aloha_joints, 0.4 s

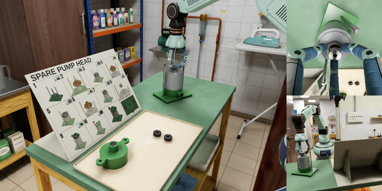R joints 19 40 67 3 66 -169, 568 -202 965, -1 0 -100, -85 53 1, 32, tips 0 -24 147, 21 12 146, -21 12 146. Torso joints 258. Base. Camera 147 805 1296, 46 -78 -42, -86 -51 1
[0.337, 0.690, 1.165, 0.050, 1.151, -2.942, 0.23, 0.000, -0.024, 0.147, 0.021, 0.012, 0.146, -0.021, 0.012, 0.146, 0.258, 0.000, 0.000, 0.000]

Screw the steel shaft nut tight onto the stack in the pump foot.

[0.338, 0.689, 1.168, 0.051, 1.150, -2.919, 0.14, 0.000, -0.020, 0.146, 0.017, 0.010, 0.145, -0.017, 0.010, 0.145, 0.258, 0.000, 0.000, 0.000]
